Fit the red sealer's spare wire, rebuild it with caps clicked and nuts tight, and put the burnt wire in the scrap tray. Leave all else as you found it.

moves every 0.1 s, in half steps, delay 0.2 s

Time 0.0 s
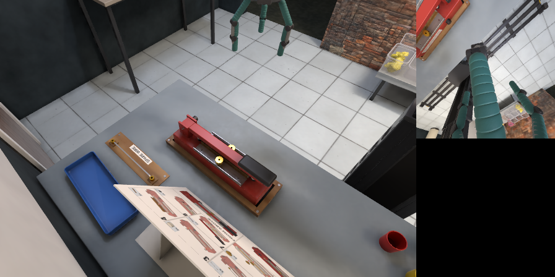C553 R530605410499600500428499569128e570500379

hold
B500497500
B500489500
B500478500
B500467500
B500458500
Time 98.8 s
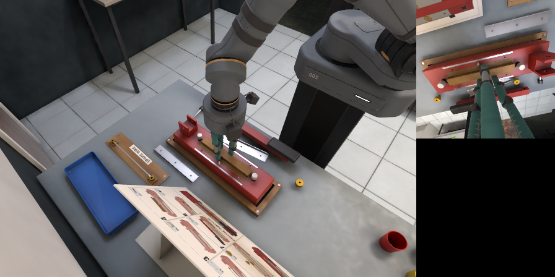C553 R502651350499600500403499524029e539531352

R504456496e526480501
R509446491
R520444480
R534450465
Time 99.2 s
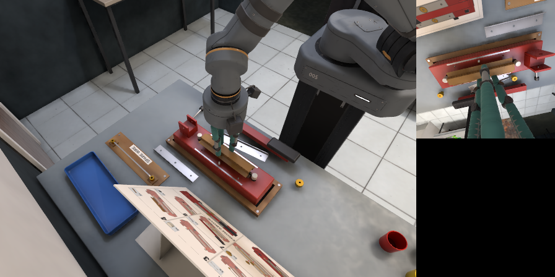C553 R503644349499600500403499524029e542528353

R548464447
R563478432
R572492421
R577504413
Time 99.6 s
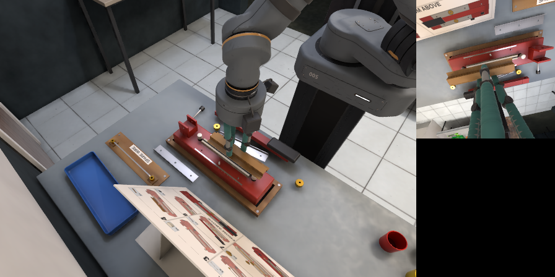C553 R511635340499600500403499524029e552521349

R579516412
R579524414
R577532417e539520456
R572540421e535528455
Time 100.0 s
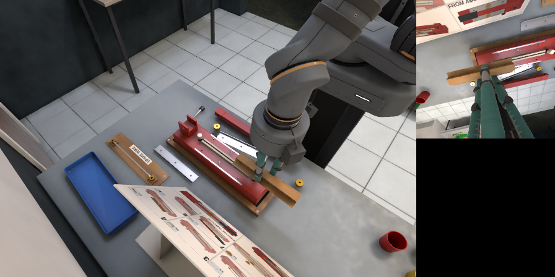C553 R528636322499600500403499524029e563519341

R564548428e527534455
R555554439
R541564454
R530572465498500500500
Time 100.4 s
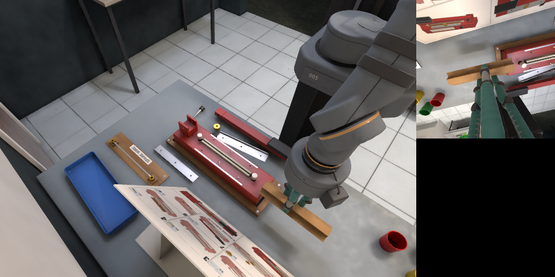C553 R543646305500600501403500524029e571525331

R518570478
R509562489
R502544496
R500526498
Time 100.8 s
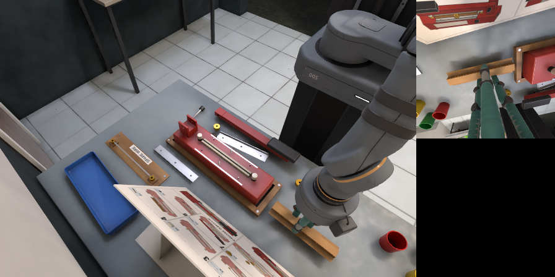C553 R549661299500600500403500524029e571535321

R500512500
hold
hold
R500502502500500500510
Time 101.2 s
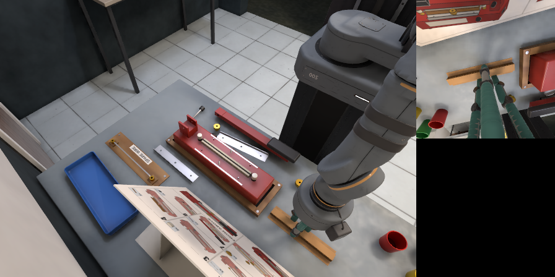C553 R549666298500600499403500524029e569540319

R500502500500500500508
hold
R500500500
R500496502
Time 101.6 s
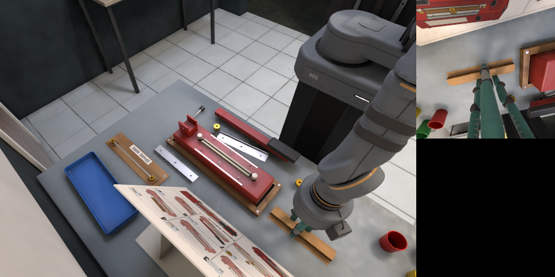C553 R549666298500600499403500524037e569540319

R500480502
R498462502
R489446511500502500500
R478440522502506498488
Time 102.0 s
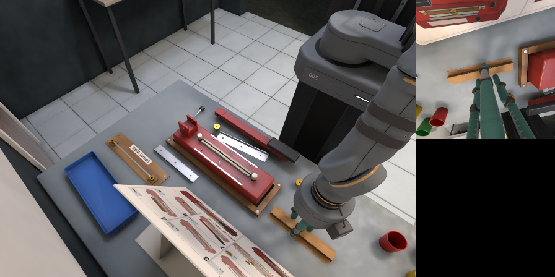C553 R549663298500600499403500524037e569539320

R460442538502510498500
R446448555500512500500e485464549
R433460569500514500500e474472554
R423468581500518500500e459480550
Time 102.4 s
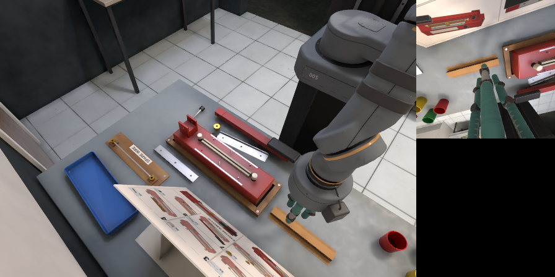C553 R543651304500600500404500529028e569530326

R415478586502522498500e447490547
R413486587502524498500
R412492589502524500500
R412494591502524500500
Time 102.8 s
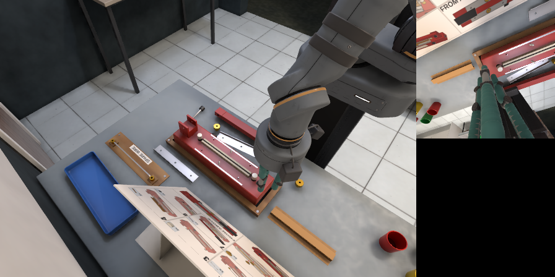C553 R526644322500600499409500542025e561525337

R412496591502524500500
R410496589500524500500
R412496589500520500500
R415496586502518502500e445518543
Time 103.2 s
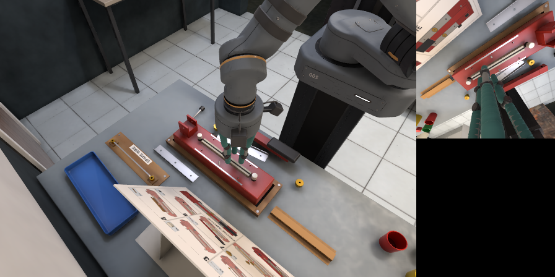C553 R507643342501600500418501558025e548525347

R426500577502514502500e450524539
R439502564500510502500
R457506544500508502500
R473510525
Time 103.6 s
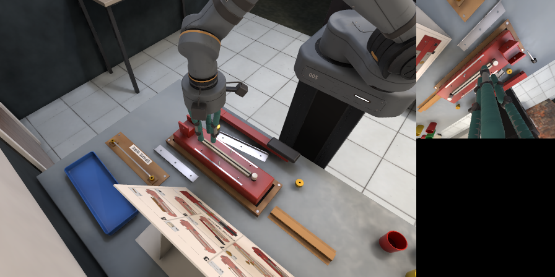C553 R490642360501600500426501567025e535529357

R487508509
hold
hold
hold
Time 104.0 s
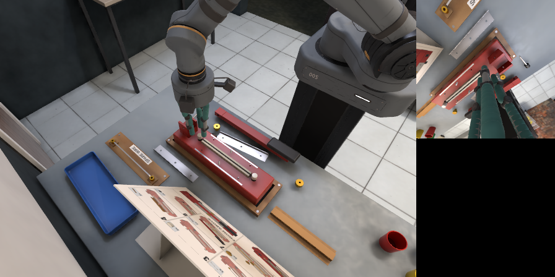C553 R485644365500600500428500569025e530532361

R502508500
R502516500502502500500
R502520500
R500520498500500500500
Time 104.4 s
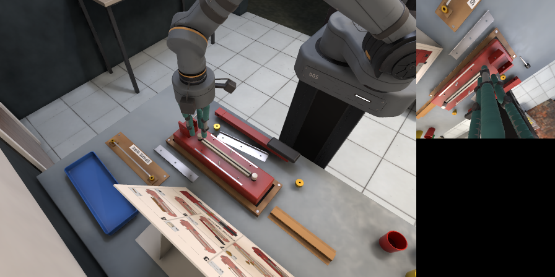C553 R485645365500600500428500569025e530532360

R500518500
R500514500
R500508500
hold
